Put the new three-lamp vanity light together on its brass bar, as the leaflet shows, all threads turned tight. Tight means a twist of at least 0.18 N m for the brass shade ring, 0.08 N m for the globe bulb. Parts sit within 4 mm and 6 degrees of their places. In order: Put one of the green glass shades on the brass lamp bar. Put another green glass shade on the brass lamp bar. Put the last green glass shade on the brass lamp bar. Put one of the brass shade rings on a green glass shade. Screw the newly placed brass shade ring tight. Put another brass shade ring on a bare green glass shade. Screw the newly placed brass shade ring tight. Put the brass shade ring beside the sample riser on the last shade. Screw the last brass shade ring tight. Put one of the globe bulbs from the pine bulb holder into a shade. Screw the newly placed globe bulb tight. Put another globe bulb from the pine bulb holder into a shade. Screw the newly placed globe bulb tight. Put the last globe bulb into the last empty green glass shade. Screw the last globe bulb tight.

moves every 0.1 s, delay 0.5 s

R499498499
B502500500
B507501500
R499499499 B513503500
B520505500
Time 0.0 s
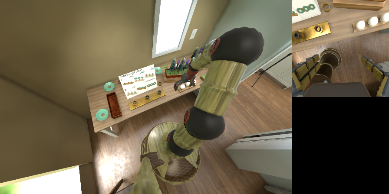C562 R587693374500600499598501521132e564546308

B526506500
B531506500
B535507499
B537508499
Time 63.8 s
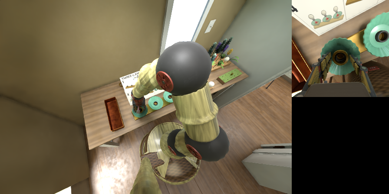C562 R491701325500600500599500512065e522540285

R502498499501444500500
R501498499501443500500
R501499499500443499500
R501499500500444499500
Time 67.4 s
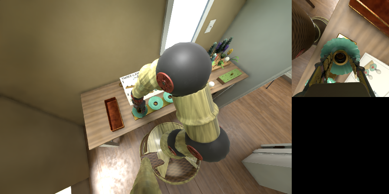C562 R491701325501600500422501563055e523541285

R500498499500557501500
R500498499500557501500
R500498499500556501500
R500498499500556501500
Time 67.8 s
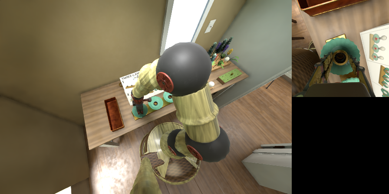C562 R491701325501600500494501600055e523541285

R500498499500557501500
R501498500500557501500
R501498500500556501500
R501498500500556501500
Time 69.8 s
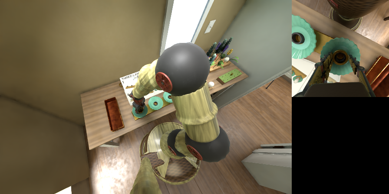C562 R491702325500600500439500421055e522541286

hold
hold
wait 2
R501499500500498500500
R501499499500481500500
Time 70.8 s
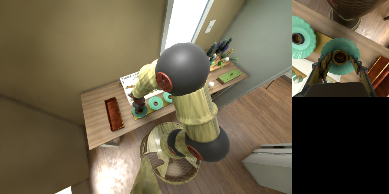C562 R491702325500600500439500421065e522541286

R501499500500443500500
R501499500501443499500
R501499499501444499500
R501498499500444500500
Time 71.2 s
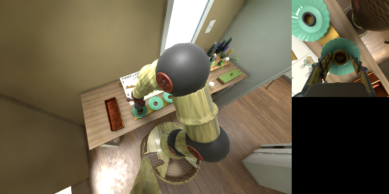C562 R491702325500600500493500400065e522541285

R502498499500444500500
R502498500500443500500
R501499499501443499500
R501499499501444499500
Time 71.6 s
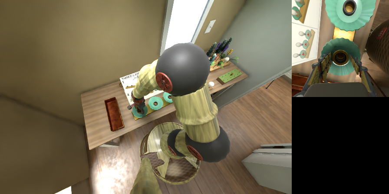C562 R491703325500600500569500428065e522541286

R501499499500444500500
R501498500500443500500
R501498500501443500500
R501498499501444499500
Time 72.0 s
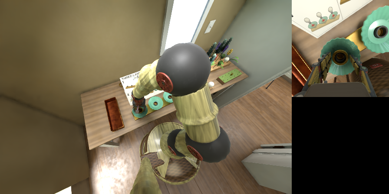C562 R491702325500600500600500502065e522541286

R501499499500444499500
R501499499500443500500
R501499500500443500500
R502498499501444500500
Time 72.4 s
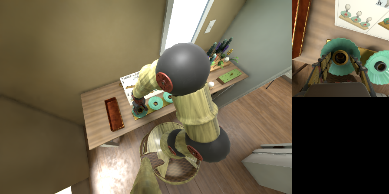C562 R491702325500600500566500575065e522541286

R501498499501444500500
R501498499501443500500
R501499499501443499500
R501499499501444499500
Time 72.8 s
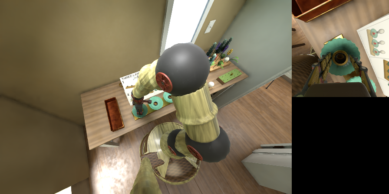C562 R491703325500600500489500599065e522542286

R501499499500444500500
R501498500500444500500
R502498500500445500500
R501498499501462500500
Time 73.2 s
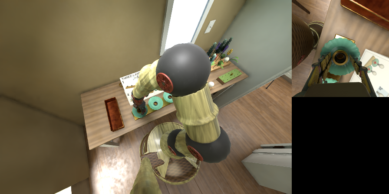C562 R491702325500600500419500559065e522541285

R501499499500484500500
R501499499500497500500
R501498500500500500483
hold
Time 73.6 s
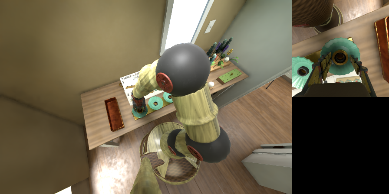C562 R491702325500600500402500481065e522542285

hold
hold
R501499499
hold
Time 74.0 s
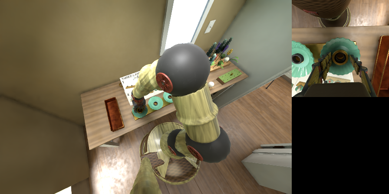C562 R491702325500600500409500458065e522542286

hold
hold
R501499499500502500492
R501499499500519500500
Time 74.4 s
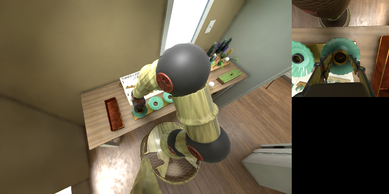C562 R491702325500600500409500458056e522542285

R501499499500540500500
R501499499500553501500
R501499499500556501500
R501499499499557501500
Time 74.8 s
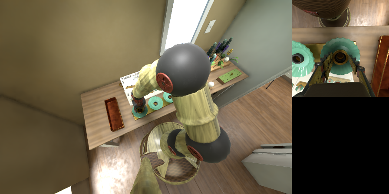C562 R491702325500600500409500458055e522542285

R501499499499557501500
R501499499500557501500
R501499499500556501500
R500499499500556501500
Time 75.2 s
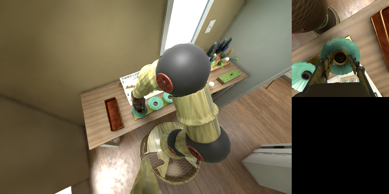C562 R491702325500600500401500515055e522542285

R500499499500557501500
R500499499500557501500
R500499499500556502500
R500499499500556502500
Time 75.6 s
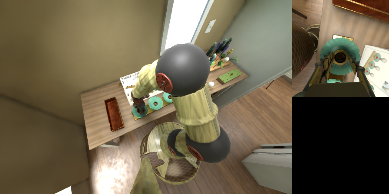C562 R491702325501600500445500583055e522542285

R500499499500557501500
R500499500500557501500
R500499500500556501500
R500499500500556501500
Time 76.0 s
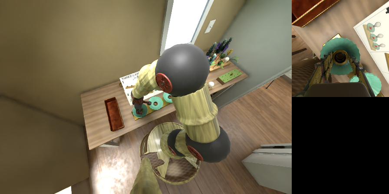C562 R491703325501600500524500597055e522542286

R500499500500557502500
R500499500500557502500
R500499500500557502500
R501499500500556502500
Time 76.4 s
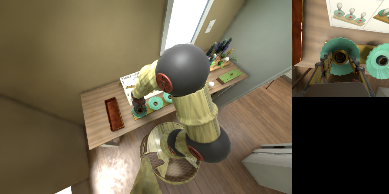C562 R491703325501600500588499548055e522542286

R501499500501556502500
R501499500501557501500
R501499500501557501500
R501499500501557501500
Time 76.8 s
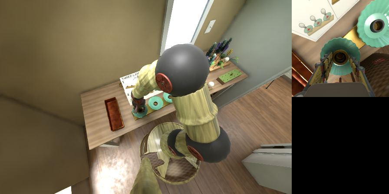C562 R491703325501600500595499468055e522542286

R501499500501556501500
R502499500501556501500
R502499500500555501500
R502499500500538500500
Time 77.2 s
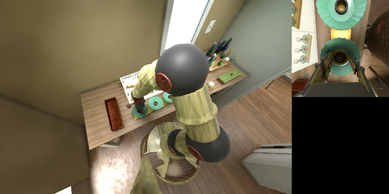C562 R491703325501600499540499408055e522542286

R502499499500516500500
hold
hold
R501498499500500500500
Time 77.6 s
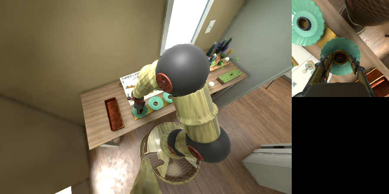C562 R491703325500600500460500408055e522542286

hold
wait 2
R501498499500499500510
hold
hold
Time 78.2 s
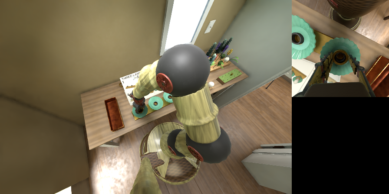C562 R491703325500600500439500421055e523542285

hold
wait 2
R501499500500495500500
R502499500500475500500
R502499499501455499500
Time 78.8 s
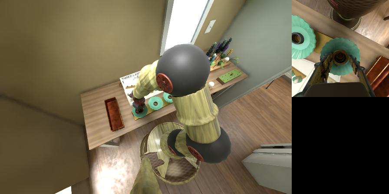C562 R491703325500600500439500421059e523542285

R501499499501446499500
R501499499500444500500
R501498499500444500500
R501498499500444500500
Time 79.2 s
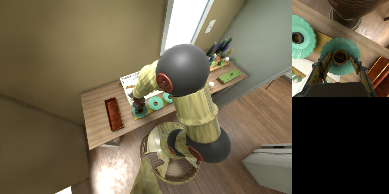C562 R490703325500600500441500419065e522542286

R501498499501444500500
R502499500501444500500
R502499499500444499500
R501499499500444499500
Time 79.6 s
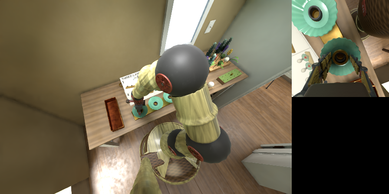C562 R491703325500600500510500400065e522542286

R500498500500444500500
R501498500500444500500
R502498499501444500500
R501499499501444500500
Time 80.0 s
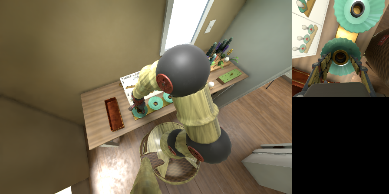C562 R491703325500600500580500439065e523542285

R501499499501444499500
R501499500501444499500
R501498499500444500500
R501498499500444500500
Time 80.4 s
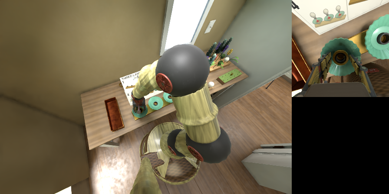C562 R491703325500600500599500517065e522542286

R501499499500444500500
R501499499501444499500
R501498500501444499500
R501498499501444500500
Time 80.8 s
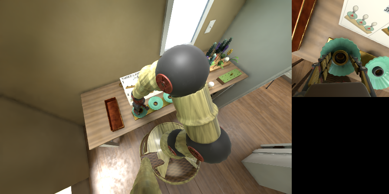C562 R491703325500600500554500584065e522542285

R501499499500445500500
R502499499500445500500
R501498500500444500500
R501498499501444500500
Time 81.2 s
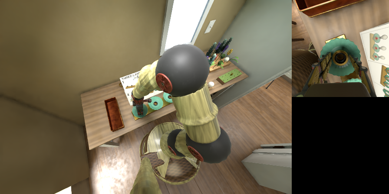C562 R491703325500600500476500597065e522542285

R501498499501444500500
R501499499501449499500
R501499500500469500500
R501499499500489500500
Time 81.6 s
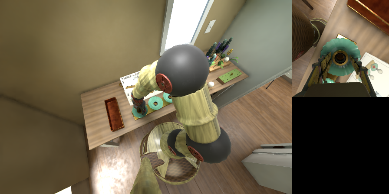C562 R491703325500600500413500549065e522542286

hold
R501498499500500500484
hold
hold
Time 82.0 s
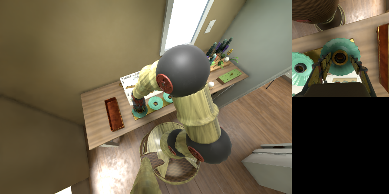C562 R491703325500600500404500472065e522542285

hold
hold
hold
hold
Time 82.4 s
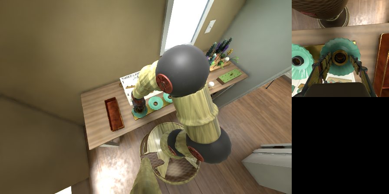C562 R491703325500600500407500462065e522542285

hold
hold
R501499499500500500492
R501499499500505500500
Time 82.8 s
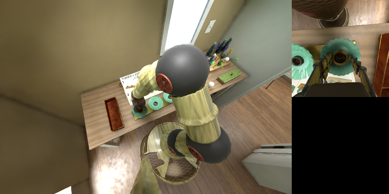C562 R491703325500600500407500462058e522542285

R501499499500524500500
R501499499500543501500
R501499499500551501500
R501499499500552501500
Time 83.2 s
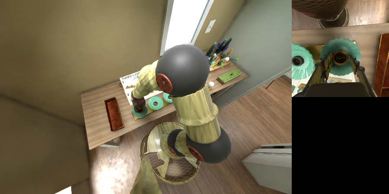C562 R491703325500600500407500462055e522542285

R501499499499553501500
R501499499499553501500
R501499499500553501500
R501499499500553501500
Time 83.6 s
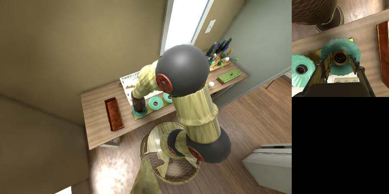C562 R491703325500600500400500494055e522542285

R501499499500553501500
R501499499500553501500
R500499499500553501500
R500499499500553501500
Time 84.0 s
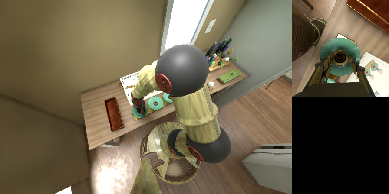C562 R491703325501600500424501565055e522542285

R500499499500553501500
R500499499500552501500
R500499499500552501500
R500499499500553501500
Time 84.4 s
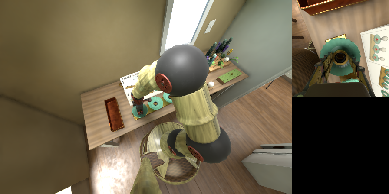C562 R491703325501600500492501600055e522542286

R500499499500553501500
R500499499500553501500
R500499499500553501500
R500499499500553501500
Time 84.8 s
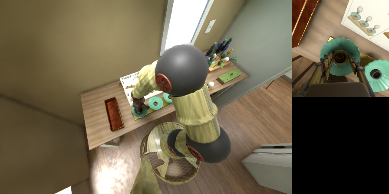C562 R491703325501600500564500577055e522542286

R500499499500553501500
R500499499500552502500
R501499499501552502500
R501499500501553501500
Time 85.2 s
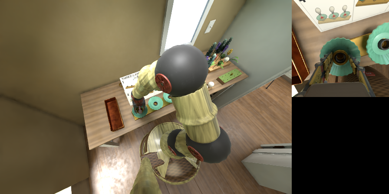C562 R491703325501600500599499510055e522542286

R501499500500553501500
R501499500500551501500
R501499500500545501500
R501499499501537500500
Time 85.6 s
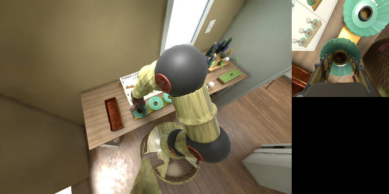C562 R491703324501600499578499438055e522542286

R501499499501529500500
R501499499500522500500
R501499499500515501500
R501499499500510501500
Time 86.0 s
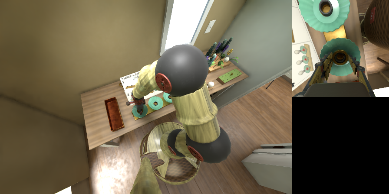C562 R491703325500600499513499401055e522542286

R501499499500505500500
hold
hold
hold
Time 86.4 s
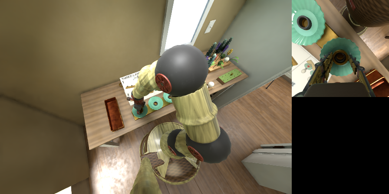C562 R491704325500600500469500405055e522542286

R501499499500502500500
hold
R501499499500503500500
hold
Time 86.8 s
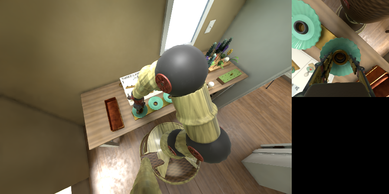C562 R491704325500600500461500408055e522542286

hold
R502499499500502501510
hold
R502499499500501500500
hold
